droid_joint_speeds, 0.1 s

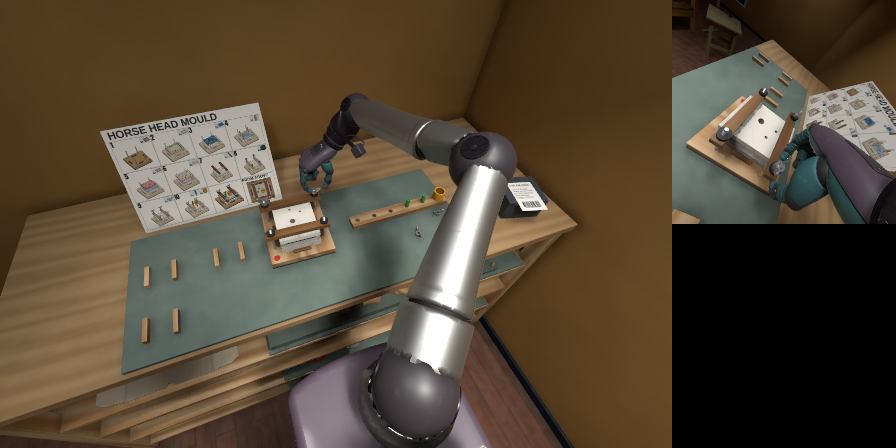R joints 42 67 63 66 -19 70 -85, 619 -20 136, 0 0 -100, 3 100 0, 20, tips 15 22 124, 16 70 125, 7 44 74, -10 40 66, -21 39 60. Torso joints 711. Base. Camera 14 128 751, 59 -20 -78, -32 -95 0

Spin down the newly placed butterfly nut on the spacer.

[-0.07, 0.09, -0.03, -0.30, -0.01, 0.18, -0.10, 0.77, 0.000, 0.000, 0.000, 0.000, 0.000, 0.000, 0.000, 0.000, 0.000, 0.000, 0.000, 0.000, 0.000, 0.000, 0.000, 0.000, 0.000, 0.000, 0.00]
